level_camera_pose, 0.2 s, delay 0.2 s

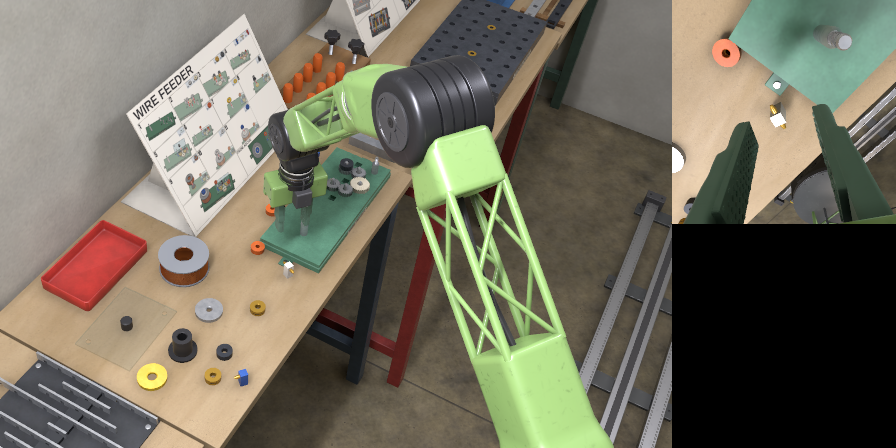R 28 1240 1171, 0 100 1, 91 -1 41, 42. Base. Camera 1352, 7 72 69, 100 -9 0
R507810543500600501591499541042 B500500500

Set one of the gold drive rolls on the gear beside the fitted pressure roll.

R498821522500600500591500542042
